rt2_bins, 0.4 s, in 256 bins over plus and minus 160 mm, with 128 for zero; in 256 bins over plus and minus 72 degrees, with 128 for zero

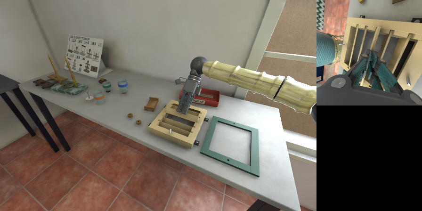R 713 13 61, -54 24 -81, 77 -24 -59, 5. Base. Camera 136 17 500, 79 16 -59, 20 -98 0

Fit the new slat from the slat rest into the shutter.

0 126 129 126 128 128 128 255 128 128 128
